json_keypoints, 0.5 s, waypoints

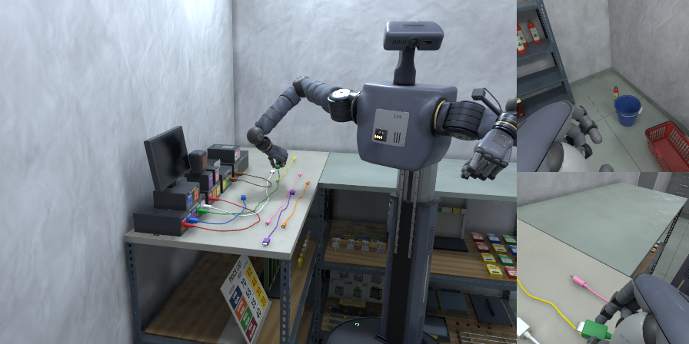R 36 -586 76, -33 -37 -87, -75 66 1, 6, tips 15 30 124, 16 59 126, 7 44 66, -10 41 58, -21 40 53. L 399 359 309, 17 -47 -86, -94 -34 0, 15, tips 17 -26 106, 17 -68 108, 7 -44 74, -10 -40 66, -21 -39 60. Base. Camera 1485 765 636, -67 -68 -29, -71 70 0
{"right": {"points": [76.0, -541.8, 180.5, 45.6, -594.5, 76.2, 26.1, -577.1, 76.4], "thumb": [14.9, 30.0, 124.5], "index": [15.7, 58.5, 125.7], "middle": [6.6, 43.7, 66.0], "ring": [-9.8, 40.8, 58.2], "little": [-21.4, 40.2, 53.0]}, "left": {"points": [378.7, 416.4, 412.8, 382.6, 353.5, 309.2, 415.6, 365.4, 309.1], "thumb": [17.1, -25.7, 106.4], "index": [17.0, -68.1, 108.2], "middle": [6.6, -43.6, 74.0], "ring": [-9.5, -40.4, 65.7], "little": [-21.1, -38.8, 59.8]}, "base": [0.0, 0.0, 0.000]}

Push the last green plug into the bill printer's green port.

{"right": {"points": [126.3, -528.3, 183.6, 113.8, -586.7, 79.1, 95.1, -579.9, 79.4], "thumb": [16.3, 46.3, 119.7], "index": [18.0, 43.0, 120.2], "middle": [6.6, 44.8, 62.3], "ring": [-9.9, 41.3, 57.3], "little": [-21.5, 41.5, 51.1]}, "left": {"points": [379.1, 415.9, 412.9, 382.9, 353.0, 309.3, 416.0, 365.0, 309.2], "thumb": [17.0, -25.6, 106.4], "index": [16.8, -68.1, 108.1], "middle": [6.6, -43.6, 74.1], "ring": [-9.5, -40.0, 65.4], "little": [-20.9, -38.8, 60.0]}, "base": [0.0, 0.0, 0.001]}
